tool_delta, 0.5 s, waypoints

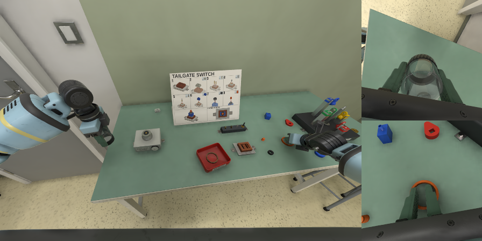R 582 539 398, 20 75 63, 96 -1 -29, 15. L -313 415 315, 0 100 -1, -26 1 96, 56. Base. Camera 565, 0 71 71, 100 0 0

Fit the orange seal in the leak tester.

R494501508500500500514 L500500499500500500490 B500500500
